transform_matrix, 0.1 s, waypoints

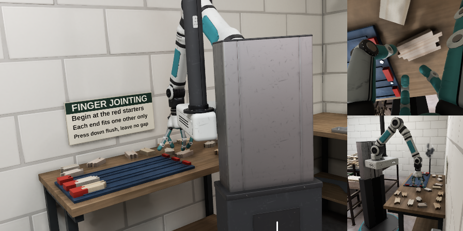R 486 158 58, -1 1 -100, -67 -74 0, 60, tips 0 -38 146, 111 -36 131, 22 31 147, -22 31 147, -111 -36 131. Base. Camera -995 413 439, 98 -16 -15, -17 -98 -7
matrix: 0.740 -0.672 -0.007 0.486 -0.672 -0.740 0.006 0.158 -0.009 0.000 -1.000 0.058; gripper: 0.060; thumb: 0.000 -0.038 0.146; index: 0.111 -0.036 0.131; middle: 0.022 0.031 0.147; ring: -0.022 0.031 0.147; little: -0.111 -0.036 0.131
base: 0.000 0.000 0.000

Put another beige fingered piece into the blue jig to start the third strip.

matrix: 0.640 -0.769 0.001 0.502 -0.769 -0.640 0.003 0.139 -0.002 -0.002 -1.000 0.054; thumb: 0.000 -0.038 0.147; index: 0.112 -0.036 0.130; little: -0.113 -0.037 0.129
